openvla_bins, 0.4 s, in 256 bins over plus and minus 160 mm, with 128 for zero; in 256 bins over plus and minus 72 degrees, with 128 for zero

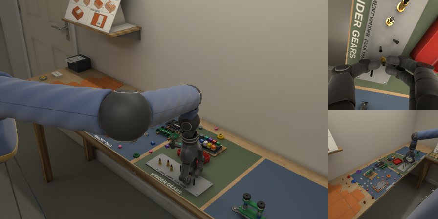R 107 267 1343, 7 86 50, 48 -47 74, 12, tips 0 -18 158, 15 17 160, -15 16 160. Base. Camera 1699, 1 -87 -49

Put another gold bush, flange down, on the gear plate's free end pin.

122 101 119 128 129 129 28 128 126 129 128 130 128 128 130 128 128 128 128
